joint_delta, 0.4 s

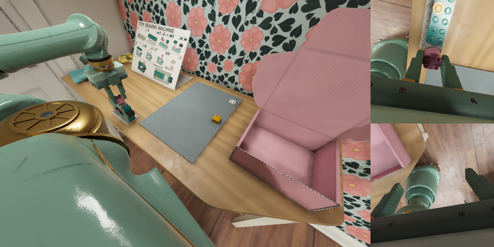R joints 133 49 -98 108 -108 122 -162, 457 -227 229, 0 0 -100, 0 -100 0, 110. L joints 91 126 -73 125 138 -114 -42, 226 535 119, -1 0 -100, 99 16 -1, 30. Torso joints 242. Base. Head 49 49. Camera 160 59 423, 43 50 -75, 75 -66 0

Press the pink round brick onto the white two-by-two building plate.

L503498484502483513500490 B500500500
